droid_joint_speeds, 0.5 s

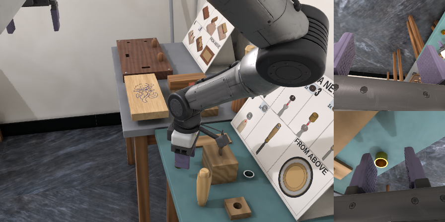R joints -1 54 -46 88 44 -53 -30, 279 -419 53, 0 0 -100, -87 50 0, 43. L joints 60 6 -75 95 61 -103 82, 443 -71 387, 0 0 -100, 0 -100 0, 94. Torso joints 625. Camera -376 -237 623, 83 -17 -53, -19 -98 0

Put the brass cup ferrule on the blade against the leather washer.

[0.06, -0.12, 0.05, -0.12, -0.03, -0.05, 0.17, 0.54, 0.00, 0.00, 0.00, 0.00, 0.00, 0.00, 0.00, 0.00, 0.000]
